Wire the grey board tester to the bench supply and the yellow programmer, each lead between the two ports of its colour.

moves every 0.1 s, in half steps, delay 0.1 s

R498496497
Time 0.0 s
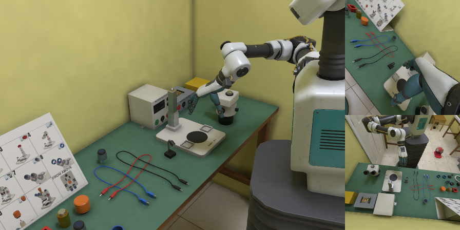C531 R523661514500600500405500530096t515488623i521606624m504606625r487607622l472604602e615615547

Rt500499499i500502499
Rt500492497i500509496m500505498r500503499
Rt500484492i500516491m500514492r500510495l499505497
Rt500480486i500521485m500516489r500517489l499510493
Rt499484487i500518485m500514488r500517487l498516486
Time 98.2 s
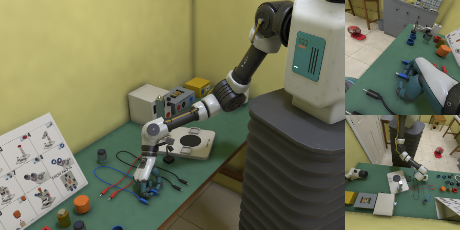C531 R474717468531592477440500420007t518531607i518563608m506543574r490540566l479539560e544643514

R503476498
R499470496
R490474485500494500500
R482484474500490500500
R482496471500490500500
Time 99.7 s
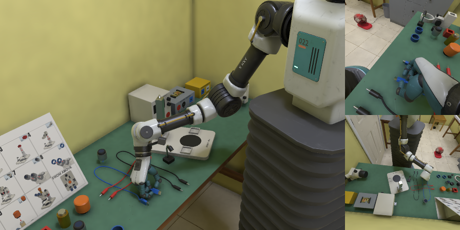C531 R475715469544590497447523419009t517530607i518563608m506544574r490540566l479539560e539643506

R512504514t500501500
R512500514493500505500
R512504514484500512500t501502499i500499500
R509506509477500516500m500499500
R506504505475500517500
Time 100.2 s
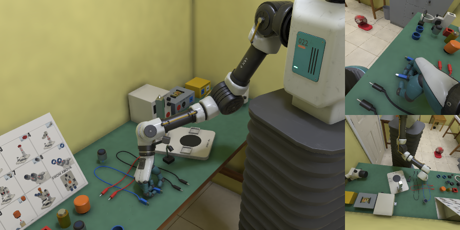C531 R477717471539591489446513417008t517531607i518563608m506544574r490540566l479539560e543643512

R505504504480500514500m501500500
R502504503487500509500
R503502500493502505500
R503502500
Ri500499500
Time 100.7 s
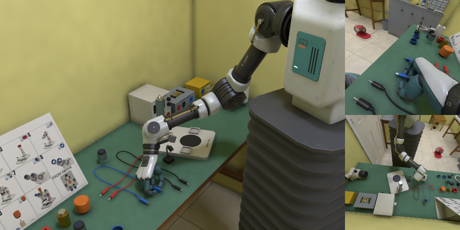C531 R477717471532592479445500417007t518531606i518563608m507544573r490540566l479539560e545642516

hold
Rm499500502
R503496500t500499500i500500499
R503488500i500501500
R498474501
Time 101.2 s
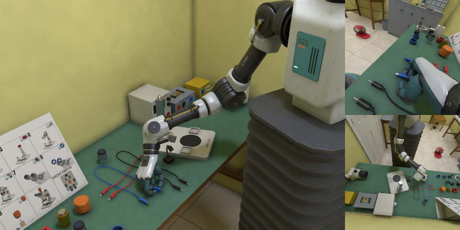C531 R477717472532592479445500417007t518531606i518563608m506543574r490540566l479539560e545642517

R487456506
R482450510m500500499
R484458512
R490474507
R496486501
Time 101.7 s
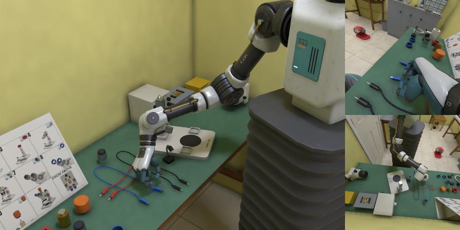C531 R473708474532592479445500417008t518530606i518564608m506544574r490540566l479539560e544639522

hold
hold
hold
R499496496502496499500t500501500i500499500
R498496490507492495500
R497496478513488491500
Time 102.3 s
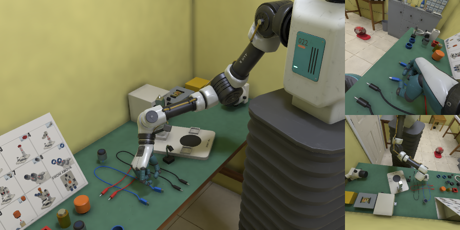C531 R473707473534592481447502415007t518531606i518563608m506544574r490540566l479539560e542639520

R495496469519484489500
R494494463524480488500
R495496462525478487500
R504512470518484490500
R512530486510492493500
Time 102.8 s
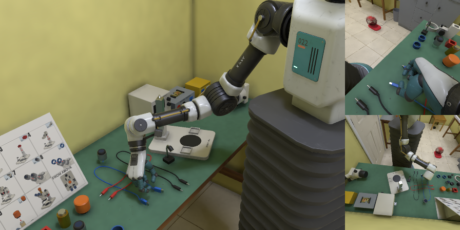C531 R472708466544590503461522410007t518531606i518563608m506543574r490540566l479539560e534642502

R516534498
R514526502
R513516505501500502500
R512506511503500500500
R510500515
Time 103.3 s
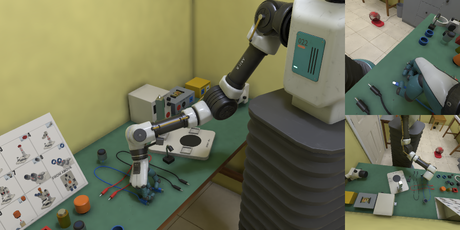C531 R475714467545589506463525411006t518532606i518563608m506543574r490540566l479539560e535642500

R510502518
R511502519t499498502
R511504519t499497502
R511506519t499496503
R512510521502500499500t498495504
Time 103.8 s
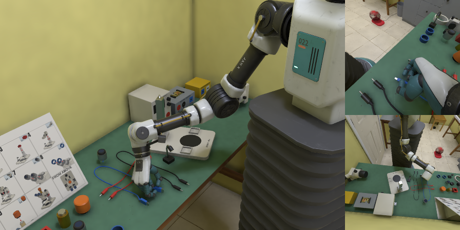C531 R477714471545589506463525411005t519534604i518563608m506543574r490540566l479539560e536642503

R511510519
R509502516498500501500t499500500
R506500513489500505500
R508502511480500509500t501502499
R506504508472500512500
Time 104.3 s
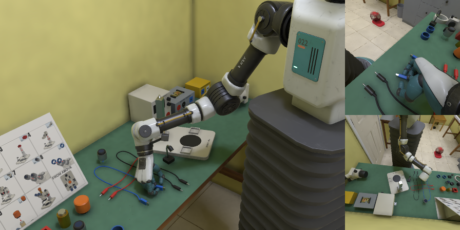C531 R479716475543590500462518409008t517530607i518563608m506543574r490540566l479539560e539642510

R503502505472500512500
R501502502477500509500
R502502499485500506500
R502500499
hold
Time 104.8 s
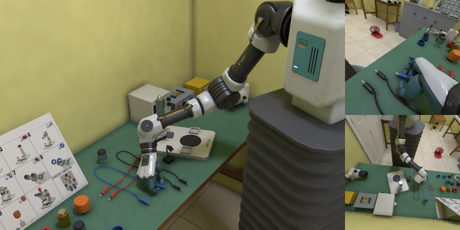C531 R479717475536592485462500408007t518531607i518563608m506544574r490540566l479539560e540640515

Rm500500501
hold
Rt499499500
R502494499
R503486498t499498500m501500502
R496472501t500499500
R486456505m500501500
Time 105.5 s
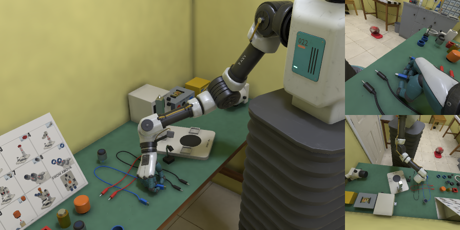C531 R479716475536592485462500408008t517531607i518563608m506543575r490540566l479539560e540640516

R481452508m499500499
R483458507
R490474502
R496486501i500501500
hold
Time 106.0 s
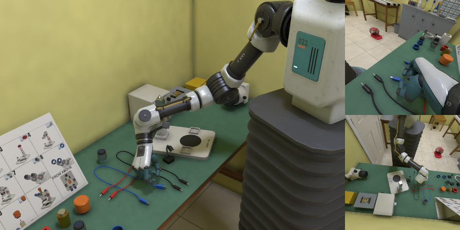C531 R475707477536592485462500408008t517530607i518563608m506543574r490540566l479539560e538638520

hold
hold
R500496493504498499500t500501500i500499500
R500496486508496497500
R498496472517492493500
R497496465526488492500
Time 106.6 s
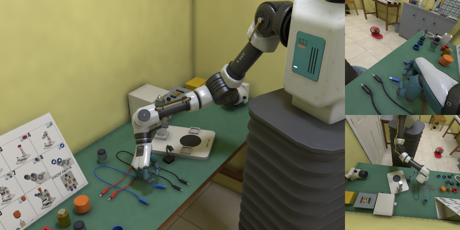C531 R475707476537592488463503407008t517531607i518563608m506543574r490540566l479539560e538638518

R500500461528486490500
R506510467526486492500
R512524479
R515534494508496497500
R516530506
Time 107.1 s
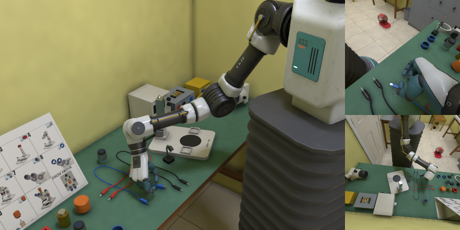C531 R476710469544589510473523407007t517531607i518563608m506543574r490540566l479539560e534642501

R513518508503500500500
R511506512
R509502516503500500500
R509502520
R508504521t500497502
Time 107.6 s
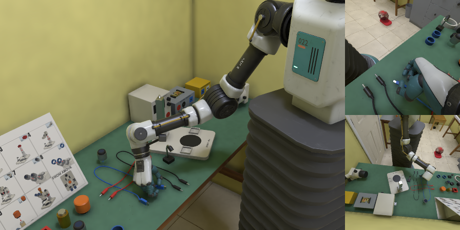C531 R478714472544589512473525407005t518533605i518563608m506543574r490540566l479539560e535642503

R509506523
R511508522t499496503
R512510521t498496504
R508506519497500500500t498498502
R506500515490500502500t499500500
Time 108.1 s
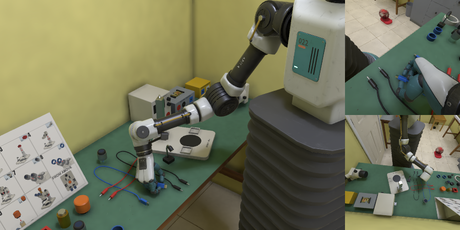C531 R480716477544589512474526407008t518530607i518563608m506543574r490540566l479539560e537642506

R506502513480500507500t500501499
R506504508472500510500
R503502505470500509500
R502502503476502507500t500501499
R500502500483502504500
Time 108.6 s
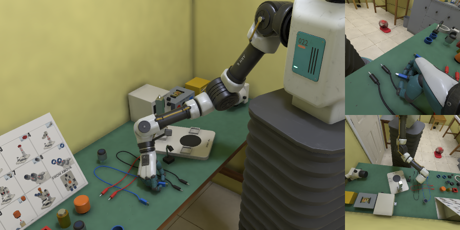C531 R480717479540592496473508404008t517530607i518563608m506543574r490540566l479539560e538640513

R500500500492500503500
hold
hold
R503490498m501500501
R502480499
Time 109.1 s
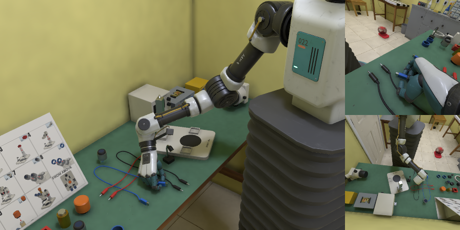C531 R480717479537592489472500404007t518531606i518563608m506543574r490540566l479539560e538639516

R491464501
R481452504
R479452505t500499500i500501500m499500500
R485464503
R492480503
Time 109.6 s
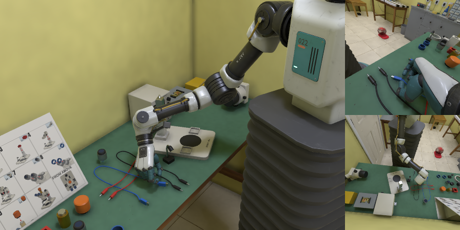C531 R477708480537592489473500404008t517531606i518563608m506543575r490540566l479539560e537637520

hold
hold
hold
R504500492503498498500t500501501i500499500
R506504484509496499500
R509512471519494496500t500501500
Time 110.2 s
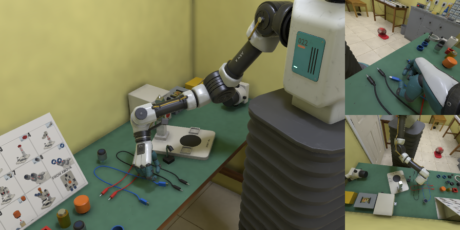C531 R476707480538592490473501404008t517530606i518564608m506543575r490540566l479539560e536637519

R512516462527490493500
R513520456530488491500
R511522460530490494500
R508522473519492496500
R506518491
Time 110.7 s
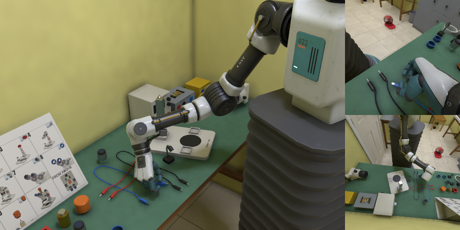C531 R479713472543589514481524405007t517531606i518563608m506543575r490540566l479539560e535642501

R503510508503500500500
R505504514503500500500
R505498518504500499500
R507500520504500499500
R508502521504500499500t499498501
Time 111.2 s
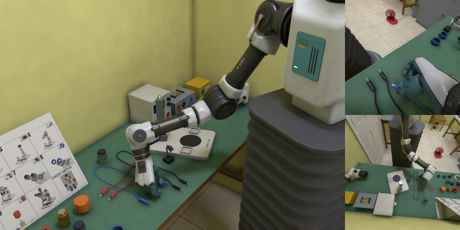C531 R480715473543589518483527405006t518532606i518563608m506543575r490540566l479539560e535642501

R507500520504500499500
R505498518
R505500514503500500500
R503500508
hold
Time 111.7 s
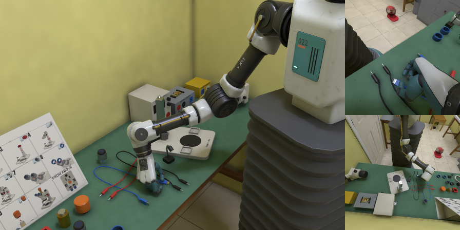C531 R481715478543588520483530406007t517531606i518563608m506543575r490540566l479539560e536642503

Rt500501500
hold
hold
hold
R504496502499500498500i499499499
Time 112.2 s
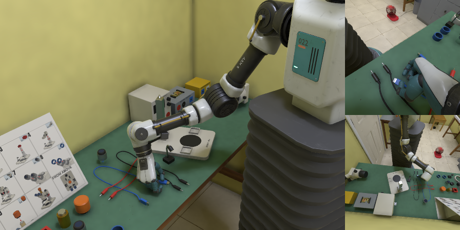C531 R481715479543588520483530406007t518532606i518563608m506543575r490540566l479539560e535642503

R505494507497500500500t500499500
R503494508
R503494508
hold
R503496500
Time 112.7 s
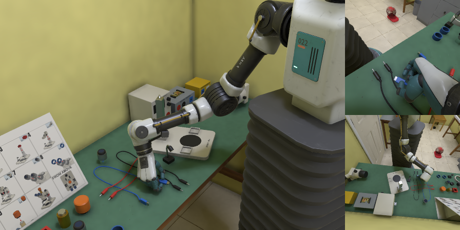C531 R481715480543588519483529406007t518531606i518563607m506543575r490540566l479539560e536642505

hold
Ri500500501
hold
R502498499498502501500
R502498499497506502500
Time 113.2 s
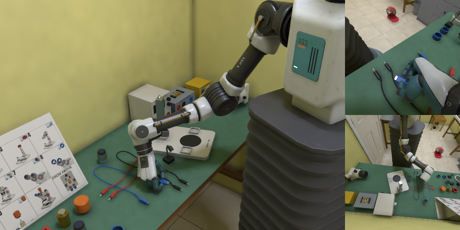C531 R481715480543588519482529406007t517531606i518563608m506543575r490540566l479539560e536642506

R503500500494508502500
R504502502488512504500
R502504503482510505500
R505504507477506506500
R505506507475502506500t500500501
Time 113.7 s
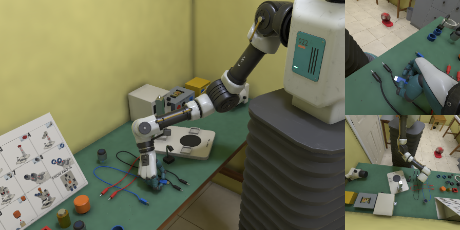C531 R481716480542591507475519405007t518531605i518563608m506543575r490540566l479539560e538641511

R503506505475500506500t499500502
R504508502477500506500
R504508502483500504500t498498503
R506510501t497497504
R504510499
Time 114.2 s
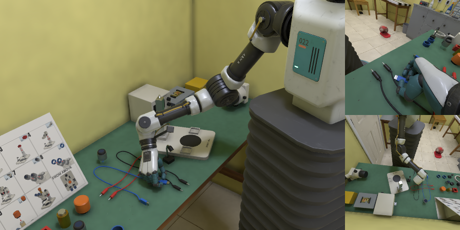C531 R481716481538592490474500403004t520534604i518563608m506543575r490540566l479539560e538639517

Rt496495505
hold
Rt495494506
Rt495493506
R504508499t494493506
R506506501502500499500t494493506
R507506503t494493505
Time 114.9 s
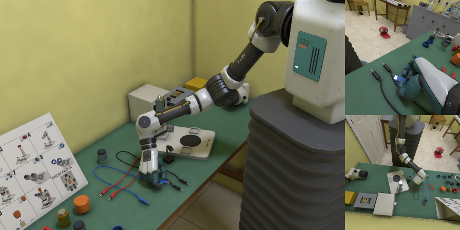C531 R481715481538592490474500403005t519533606i518563608m506543575r490540566l479539560e538639517

R505506504502500499500t494492505
hold
R505510504
R504512502t495491505
R504512502497500500500
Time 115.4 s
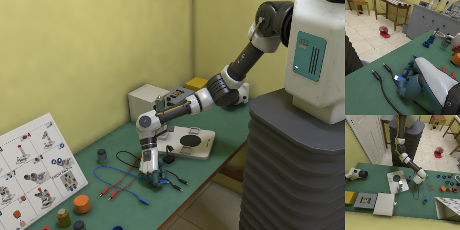C531 R481715481538592491474501403005t517533606i518563608m506543575r490540566l479539560e538639518

R503514500t495491505
Rt495491504
hold
Rt494491503
hold
